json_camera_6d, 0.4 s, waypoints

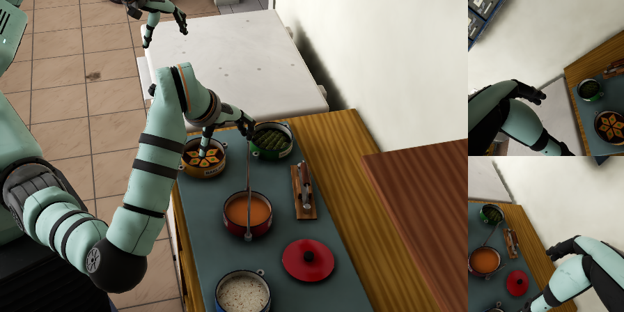R -17 -23 1079, -1 72 69, 81 -40 42, 81, tips 13 -10 103, 18 89 104, 3 90 105. L -154 -267 1308, 0 72 70, -81 41 -42, 81, tips 13 10 103, 18 -89 104, 3 -90 105. Base. Camera 1141, 0 -72 -69
{"right": {"position": [-0.017, -0.023, 1.079], "rotation": [-0.586, -0.565, 0.581, 0.810, -0.403, 0.425], "gripper": 0.081, "thumb": [0.013, -0.010, 0.103], "index": [0.018, 0.089, 0.104], "middle": [0.003, 0.090, 0.105]}, "left": {"position": [-0.154, -0.267, 1.308], "rotation": [0.586, 0.568, -0.578, -0.811, 0.407, -0.421], "gripper": 0.081, "thumb": [0.013, 0.010, 0.103], "index": [0.018, -0.089, 0.104], "middle": [0.003, -0.090, 0.105]}, "base": [0.000, 0.000, 0.000]}

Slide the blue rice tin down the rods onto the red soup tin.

{"right": {"position": [-0.026, -0.032, 1.080], "rotation": [-0.586, -0.564, 0.582, 0.810, -0.405, 0.424], "gripper": 0.081, "thumb": [0.013, -0.010, 0.103], "index": [0.018, 0.089, 0.104], "middle": [0.003, 0.090, 0.105]}, "left": {"position": [-0.163, -0.274, 1.312], "rotation": [0.585, 0.564, -0.582, -0.811, 0.406, -0.422], "gripper": 0.081, "thumb": [0.013, 0.010, 0.103], "index": [0.018, -0.089, 0.104], "middle": [0.003, -0.090, 0.105]}, "base": [-0.028, 0.087, 0.002]}
